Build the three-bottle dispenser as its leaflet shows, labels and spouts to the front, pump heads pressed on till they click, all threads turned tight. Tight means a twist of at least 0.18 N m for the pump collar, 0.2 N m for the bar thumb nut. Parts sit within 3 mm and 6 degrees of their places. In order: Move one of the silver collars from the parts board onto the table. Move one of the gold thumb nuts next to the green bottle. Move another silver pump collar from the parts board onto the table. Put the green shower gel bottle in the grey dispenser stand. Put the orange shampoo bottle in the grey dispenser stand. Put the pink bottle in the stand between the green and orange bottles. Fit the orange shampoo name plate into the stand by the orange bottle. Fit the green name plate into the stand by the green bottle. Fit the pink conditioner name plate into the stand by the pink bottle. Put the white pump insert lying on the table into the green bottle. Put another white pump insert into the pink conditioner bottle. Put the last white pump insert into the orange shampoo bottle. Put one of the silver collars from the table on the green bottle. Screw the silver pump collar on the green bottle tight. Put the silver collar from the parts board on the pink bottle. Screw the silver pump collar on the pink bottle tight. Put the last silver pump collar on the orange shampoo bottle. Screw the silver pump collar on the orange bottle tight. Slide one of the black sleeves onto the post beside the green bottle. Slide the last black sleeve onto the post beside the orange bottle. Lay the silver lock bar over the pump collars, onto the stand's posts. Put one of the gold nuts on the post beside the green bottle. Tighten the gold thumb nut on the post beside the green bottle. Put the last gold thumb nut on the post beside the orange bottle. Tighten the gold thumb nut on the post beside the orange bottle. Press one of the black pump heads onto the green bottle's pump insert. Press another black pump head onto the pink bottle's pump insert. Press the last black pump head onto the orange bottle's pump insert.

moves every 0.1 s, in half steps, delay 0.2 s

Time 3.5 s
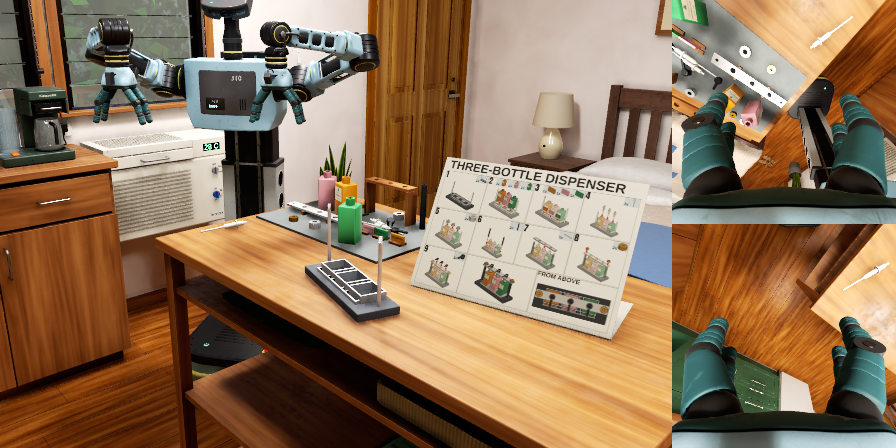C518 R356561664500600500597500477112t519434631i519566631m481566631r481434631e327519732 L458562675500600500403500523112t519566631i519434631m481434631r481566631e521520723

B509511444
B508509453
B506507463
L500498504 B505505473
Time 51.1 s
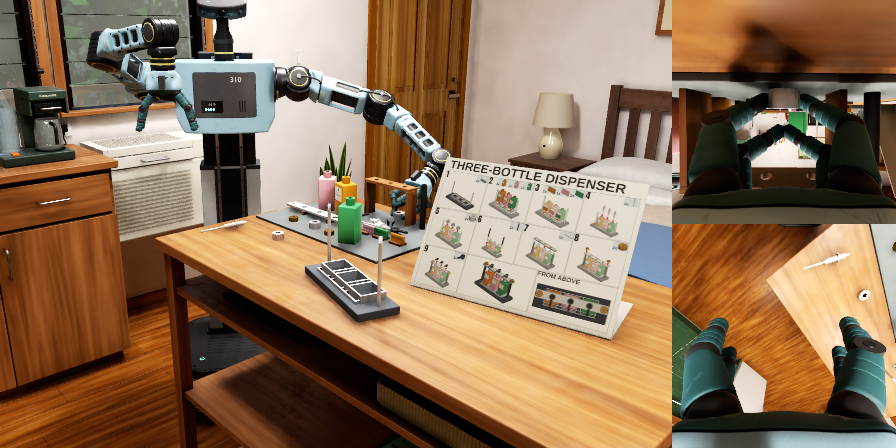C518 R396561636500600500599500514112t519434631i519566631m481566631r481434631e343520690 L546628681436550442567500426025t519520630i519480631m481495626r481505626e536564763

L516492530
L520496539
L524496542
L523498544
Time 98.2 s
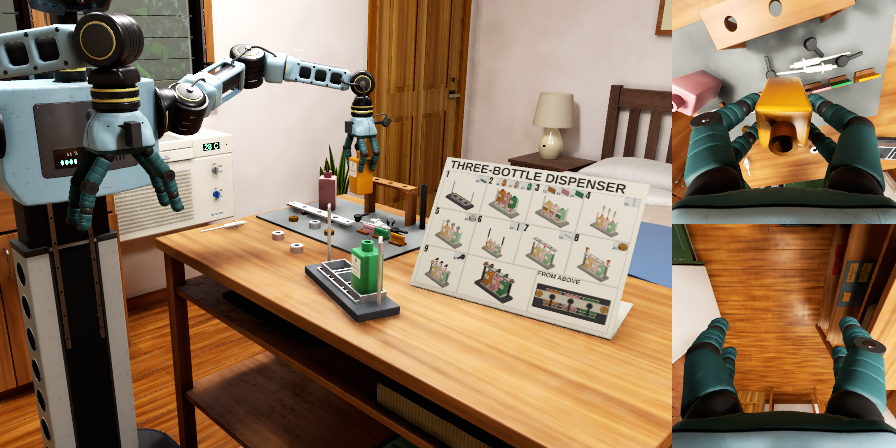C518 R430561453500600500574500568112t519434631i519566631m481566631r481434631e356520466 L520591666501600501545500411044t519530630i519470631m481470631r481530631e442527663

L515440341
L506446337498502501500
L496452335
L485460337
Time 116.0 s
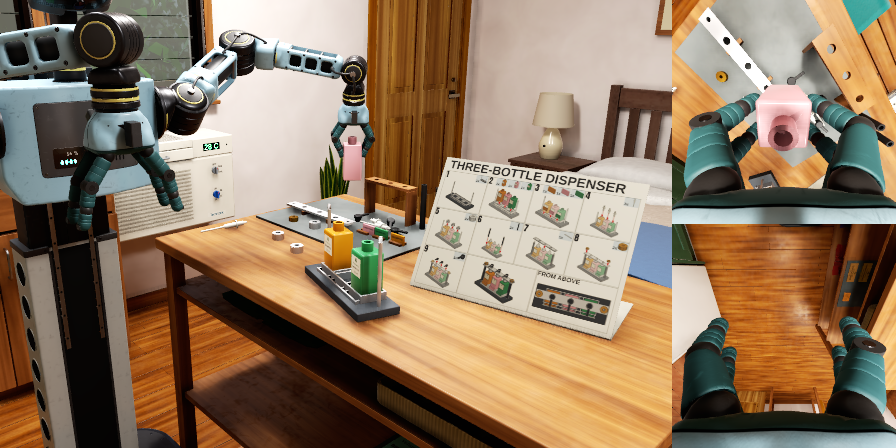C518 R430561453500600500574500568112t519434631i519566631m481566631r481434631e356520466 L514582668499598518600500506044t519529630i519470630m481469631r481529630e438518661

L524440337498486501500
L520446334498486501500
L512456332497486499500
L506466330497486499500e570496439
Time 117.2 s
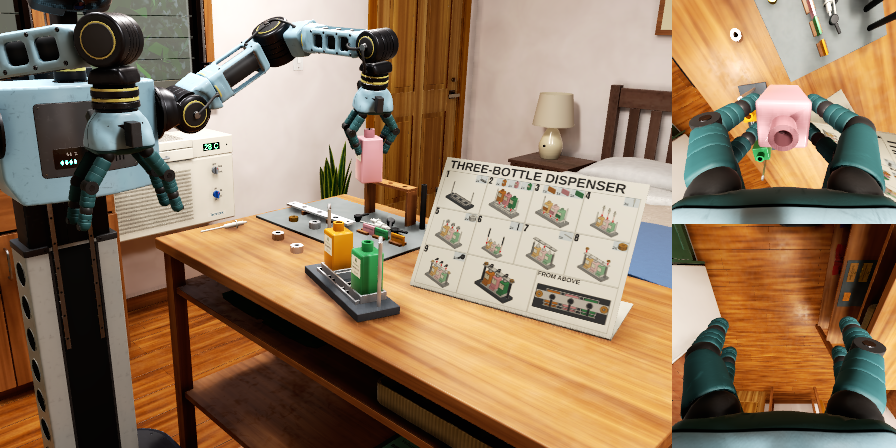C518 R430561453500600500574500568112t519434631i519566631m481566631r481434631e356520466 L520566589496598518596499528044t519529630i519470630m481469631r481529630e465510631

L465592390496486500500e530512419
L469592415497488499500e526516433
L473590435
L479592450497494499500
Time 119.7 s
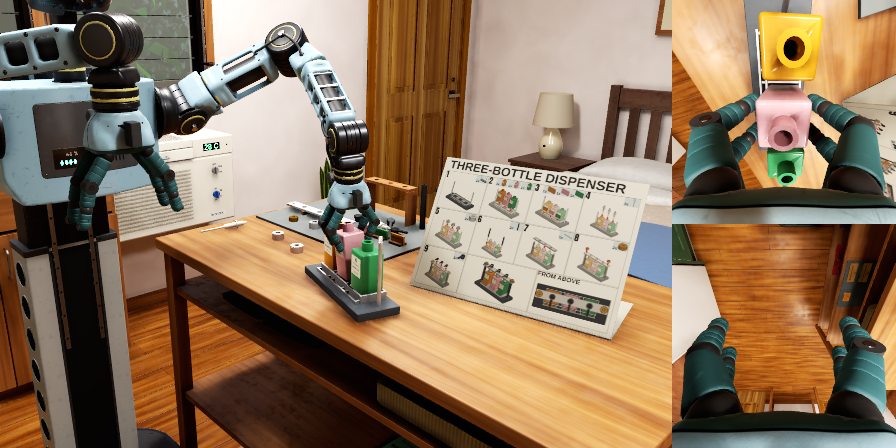C518 R430561453500600500574500568112t519434631i519566631m481566631r481434631e356520466 L509608556503599512590492542044t519529630i519470630m481469631r481529630e475514608

L505510497503500510500
L505512497503500510500
L505512497503500510500
L505510497504500507500
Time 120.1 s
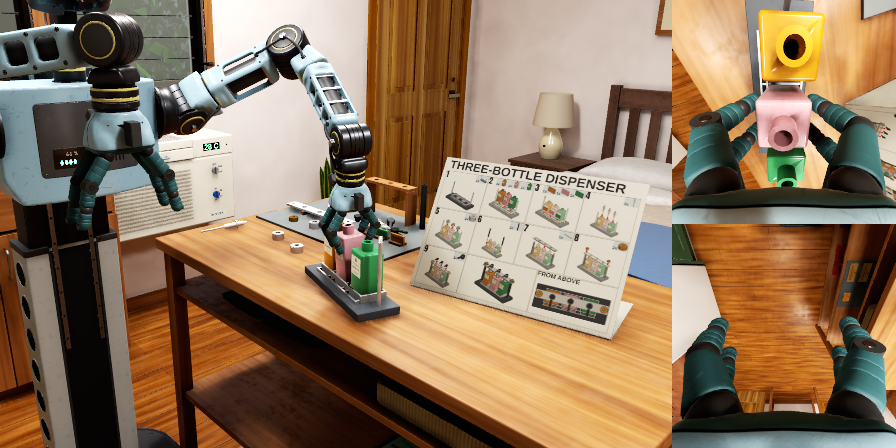C518 R430561453500600500574500568112t519434631i519566631m481566631r481434631e356520466 L509610556499599513591495542044t519529630i519470630m481469631r481529630e476516606

L504512498503500505500
L502512499502500504500
L502510499
hold
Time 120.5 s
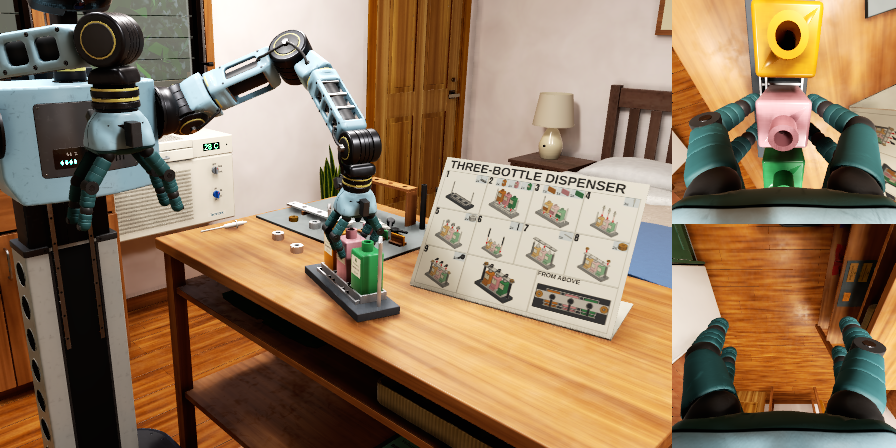C518 R430561453500600500574500568112t519434631i519566631m481566631r481434631e356520466 L510612556494599515591499542044t519529630i519470630m481469631r481529630e477518603

hold
hold
L498498501
hold
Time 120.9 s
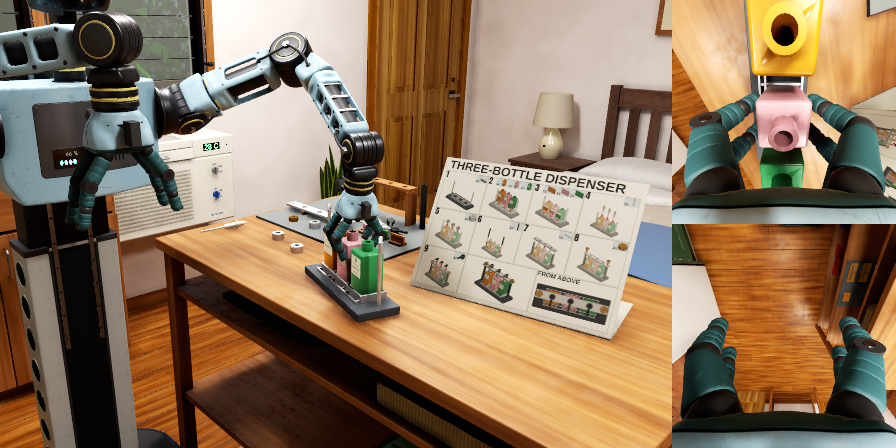C518 R430561453500600500574500568112t519434631i519566631m481566631r481434631e356520466 L511613556493599515591500542044t519529630i519470630m481469631r481529630e478519602

hold
hold
hold
L498500501t500490498i500517496m500517496r500484496
Lt500501500i500501500m500499500r500499500
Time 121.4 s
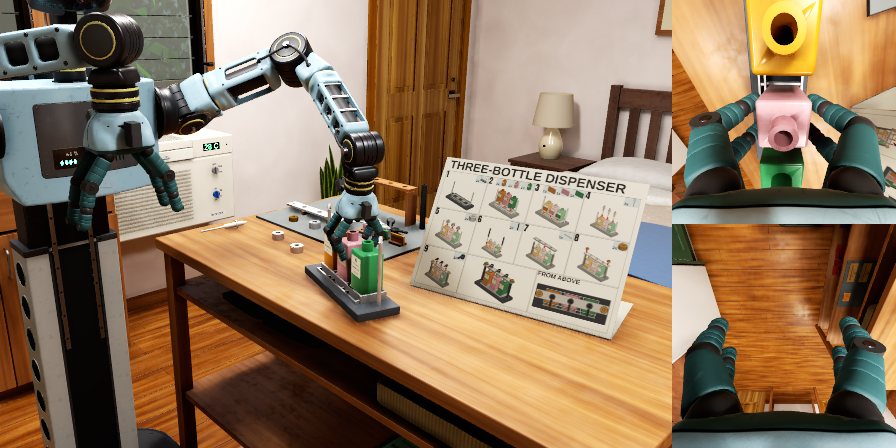C518 R430561453500600500574500568112t519434631i519566631m481566631r481434631e356520466 L511613556493599515591499542044t519529630i519470630m481469631r481529630e477519603

Lt500502500i500498500m500498500r500502500
Lt500504500i500496500m500496500r500504500
Lt500506500i500494500m500494500r500507500
Lt500506500i500494500m500494500r500507500
Lt500504500i500496500m500497500r500505500
Lt500502501i500498501
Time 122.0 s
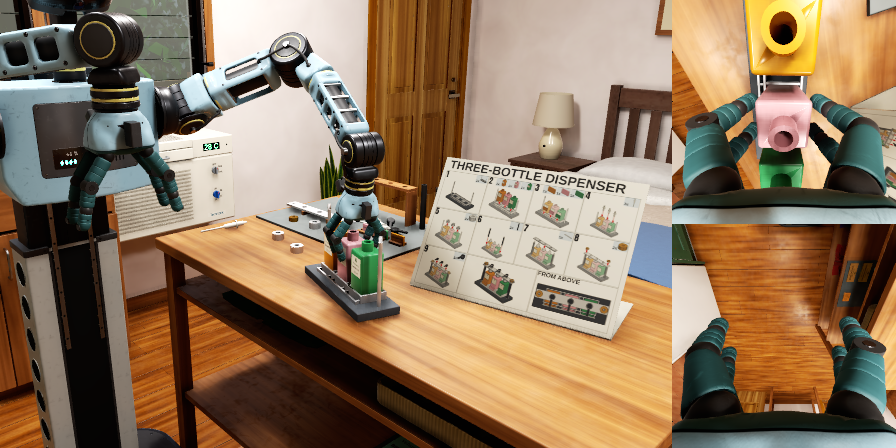C518 R430561453500600500574500568112t519434631i519566631m481566631r481434631e356520466 L511613556494599515591499542055t519535630i519465630m481464631r481535631e478519602

L497488499
L496474497
L498452496
L497430495
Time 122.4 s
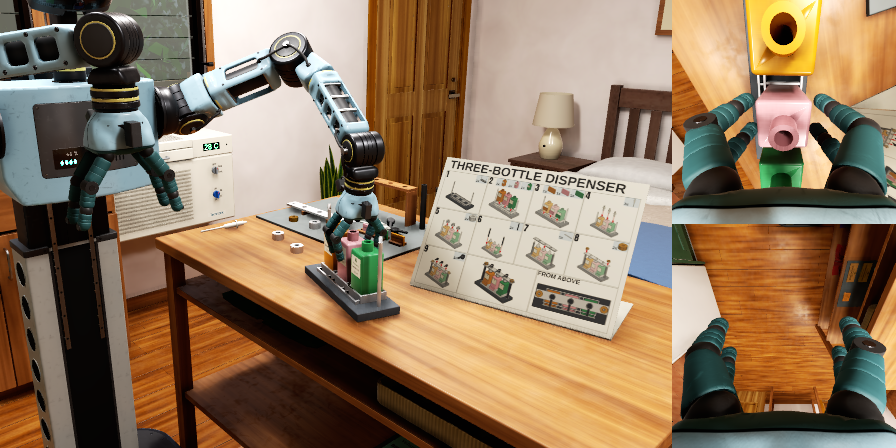C518 R430561453500600500574500568112t519434631i519566631m481566631r481434631e356520466 L511612556494599515591499542061t519538631i519462631m481462631r481538631e477519602

L501418502500506500500
L507418517500516500500
L516422544502534499500
L526428577501552497500
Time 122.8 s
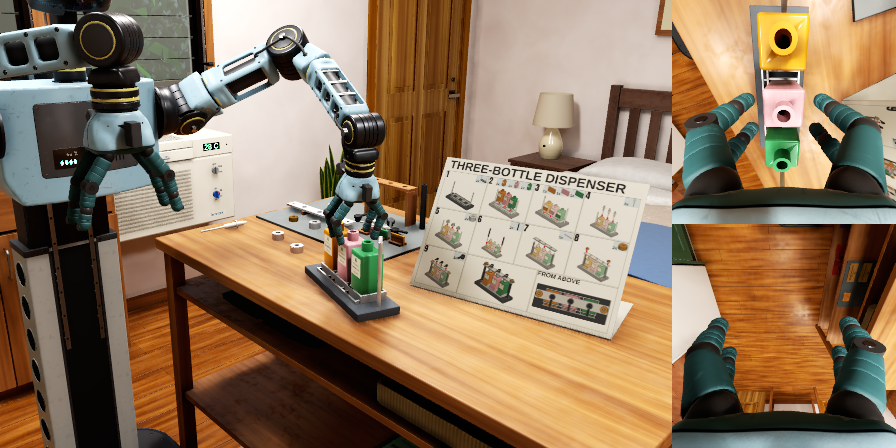C518 R430561453500600500574500568112t519434631i519566631m481566631r481434631e356520466 L511602555494599515591499541061t519538631i519462631m481462631r481538631e476516604

L536438609503566496500
L545454634504570495500
L550478648506570495500
L551502651509568495500e479550612
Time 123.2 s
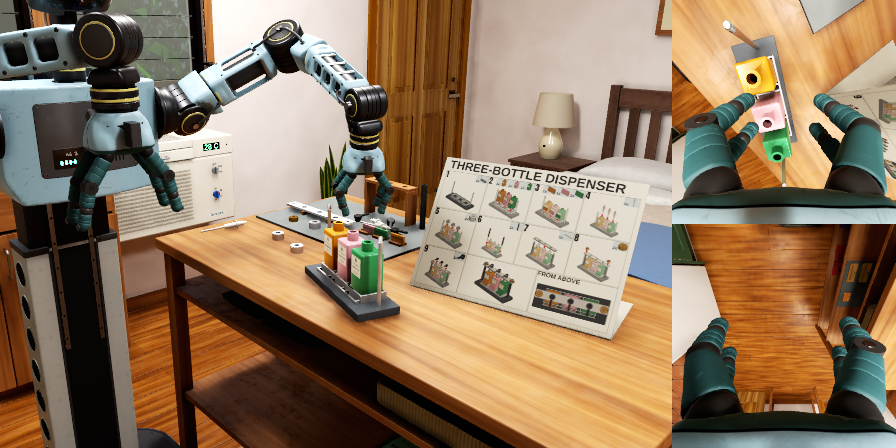C518 R430561452500600500574500568112t519434631i519566631m481566631r481434631e356520466 L516591567500599516599498514061t519538631i519462631m481462631r481538631e473513615

L550528650510566497500e480562600
L548552644512562496500e479560585
L547572638512562496500e479544563
L543588631513560495500e483534545
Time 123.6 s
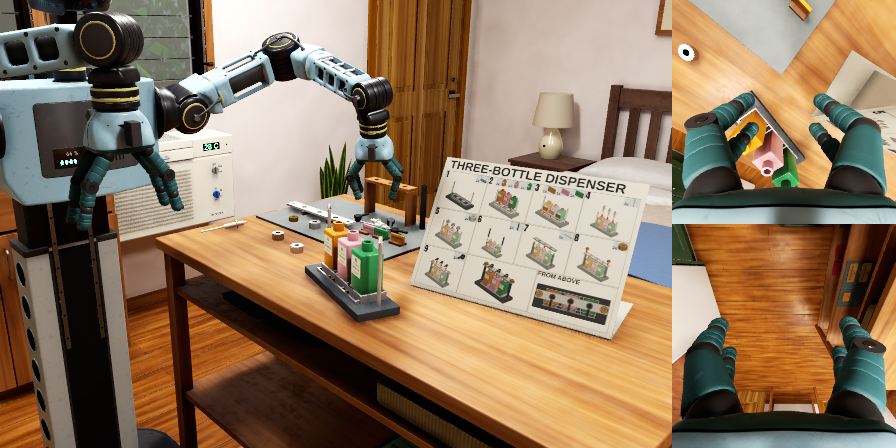C518 R430561453500600500574500568112t519434631i519566631m481566631r481434631e356520466 L525591591508598517597496477061t519538631i519462631m481462631r481538631e469519634

L539600624516562496500e488524529
L537612616516564496500
L530608597516560496500
L522588572514546497500
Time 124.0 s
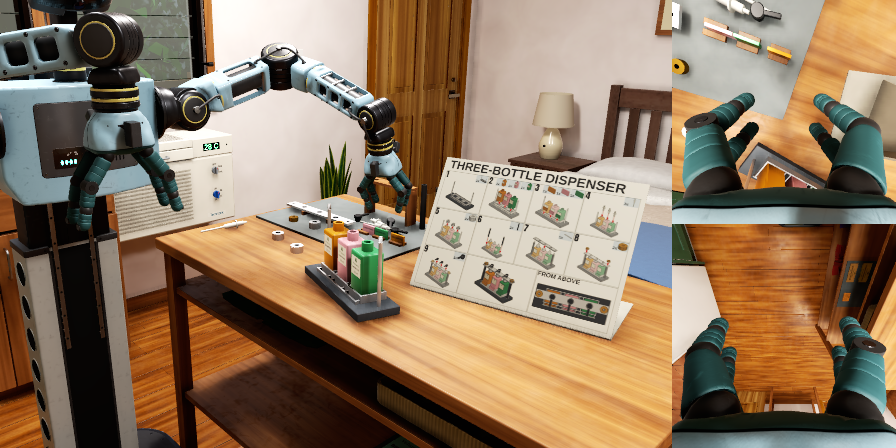C518 R430561453500600500574500568112t519434631i519566631m481566631r481434631e356520466 L533605611516597518584497447061t519538631i519462631m481462631r481538631e466525644

L511560546510530497500
L504534525
L499514512
hold
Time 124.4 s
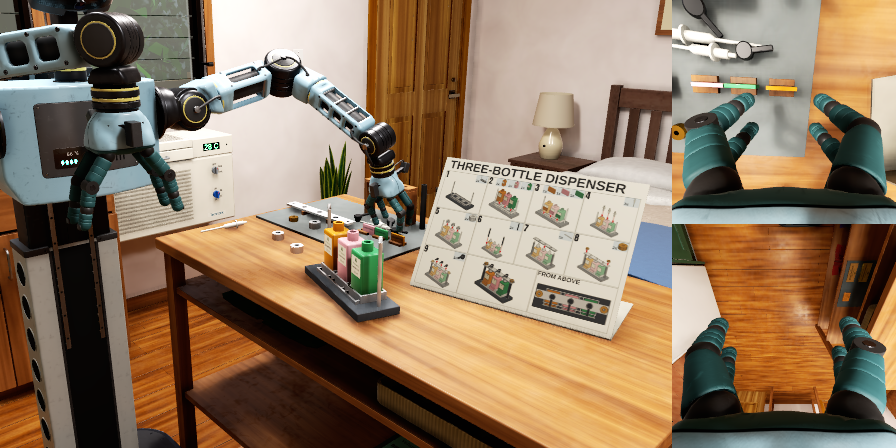C518 R430561453500600500574500568112t519434631i519566631m481566631r481434631e356520466 L537619622521596520569500428061t519538631i519462631m481462631r481538631e466529645

hold
hold
L498508501t500495500i500505500m500505501r500495501
L498520501
L501532502499502498500t500495500m500505500r500495500
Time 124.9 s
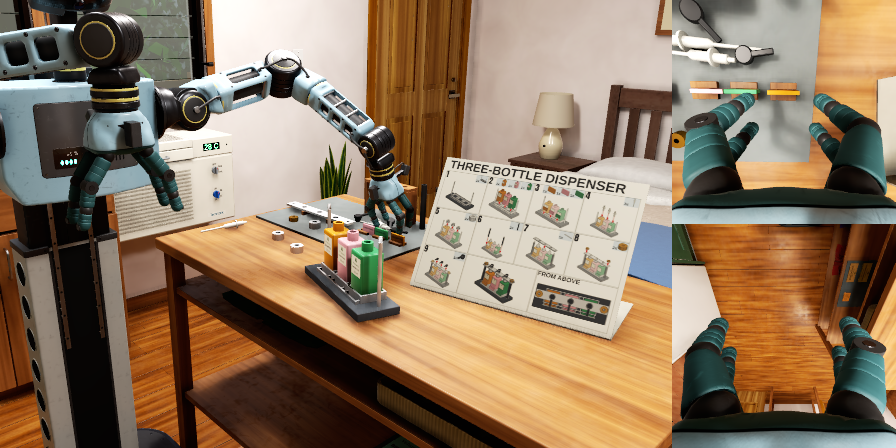C518 R430561453500600500574500568112t519434631i519566631m481566631r481434631e356520466 L537620623522595520568500427061t519538631i519462631m481462631r481538631e466530645

L501538502t500496499i500506499m500506499r500494499
L501538502t500490498i500515497m500515497r500485497
L499532503t500499500i500501500m500499500r500499500
L499524503500500500500t500502501m500496501r500503501
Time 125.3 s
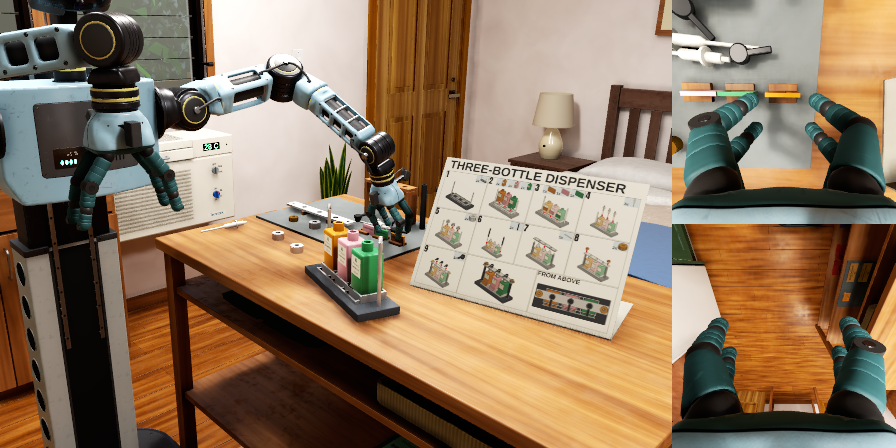C518 R430561453500600500574500568112t519434631i519566631m481566631r481434631e356520466 L538624623522595520567500426050t519533631i519467631m481468631r481533631e467533645

L499516503t500505501m500493501
L500512500i500496500
L500510500i500498500
L499506498
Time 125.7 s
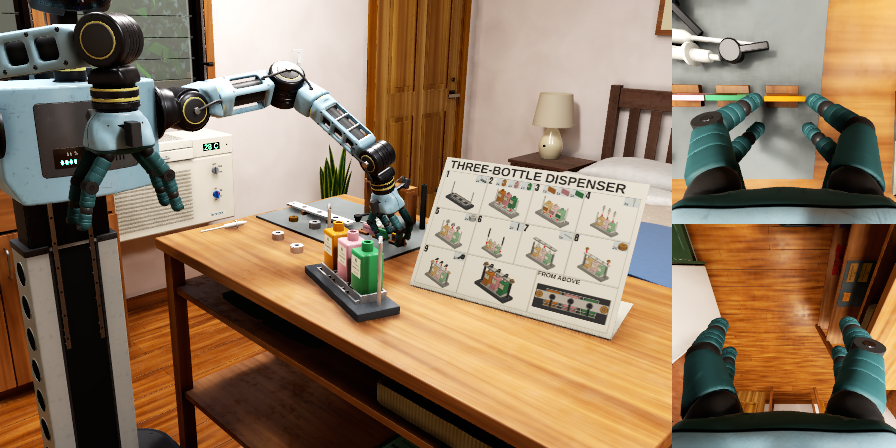C518 R430561453500600500574500568112t519434631i519566631m481566631r481434631e356520466 L538629624522595520567500426045t519531631i519470631m481469631r481530631e468537645

hold
hold
hold
Lt500495500i500505500m500505500r500495500
